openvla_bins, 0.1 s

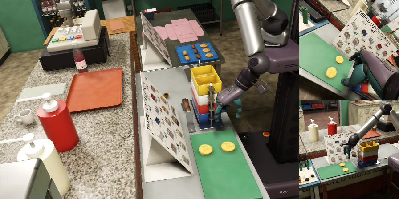R 304 69 1086, 13 81 57, -98 17 -2, 46, tips 15 5 125, 15 88 126, 6 44 74, -10 40 66, -21 39 59. Base. Camera 872, -13 -82 -56

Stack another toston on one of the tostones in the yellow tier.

130 142 135 127 129 129 121 128 128 128 128 128 128 128 128 128 128 128 128 128 128 128 128 128 128
